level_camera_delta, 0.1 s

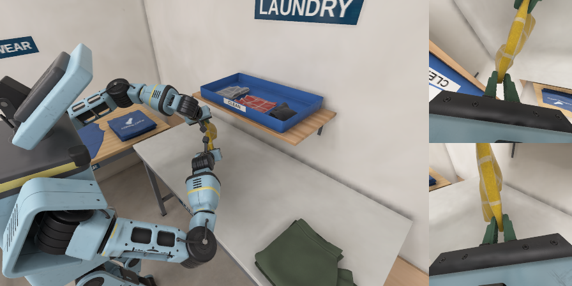R -45 640 802, 15 41 90, 96 -26 -4, 12. L -74 517 879, 25 72 64, -94 33 0, 14. Base. Camera 860, -3 59 80, 100 6 0

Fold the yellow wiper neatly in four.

R510527503499503502494 L513528505499503502493 B500500500
